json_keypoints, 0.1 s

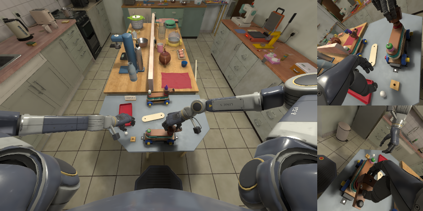R 368 -80 181, 0 0 -100, -4 100 0, 45, tips 15 16 124, 24 76 125, 7 76 125, -10 40 58, -21 40 53. L 388 191 157, 0 0 -100, -72 69 0, 36, tips 15 -21 124, 24 -72 125, 6 -72 125, -10 -40 66, -22 -39 59. Base. Head 0 54. Camera 107 1 788, 58 0 -82, 0 -100 0
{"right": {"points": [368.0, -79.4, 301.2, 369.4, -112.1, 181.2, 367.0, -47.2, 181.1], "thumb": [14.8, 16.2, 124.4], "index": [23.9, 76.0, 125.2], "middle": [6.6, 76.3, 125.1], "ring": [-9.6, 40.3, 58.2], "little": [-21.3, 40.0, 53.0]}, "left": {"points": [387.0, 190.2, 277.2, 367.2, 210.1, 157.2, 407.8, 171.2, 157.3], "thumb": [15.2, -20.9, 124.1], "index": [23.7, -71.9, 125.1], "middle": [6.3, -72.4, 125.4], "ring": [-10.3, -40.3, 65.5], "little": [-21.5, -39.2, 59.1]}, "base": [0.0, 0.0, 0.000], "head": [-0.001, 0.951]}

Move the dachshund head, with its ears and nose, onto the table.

{"right": {"points": [368.2, -79.3, 323.8, 369.4, -104.5, 203.9, 367.5, -54.6, 203.8], "thumb": [16.1, 36.7, 120.4], "index": [22.8, 64.5, 123.2], "middle": [6.3, 66.2, 122.9], "ring": [-9.8, 40.5, 58.0], "little": [-21.3, 40.9, 51.3]}, "left": {"points": [380.0, 140.8, 293.1, 363.4, 163.4, 173.1, 397.5, 118.5, 173.1], "thumb": [15.4, -21.0, 124.1], "index": [23.6, -72.0, 125.1], "middle": [6.3, -73.4, 125.4], "ring": [-10.4, -40.3, 64.9], "little": [-21.3, -38.9, 58.4]}, "base": [0.1, 0.0, 0.000], "head": [-0.002, 0.949]}
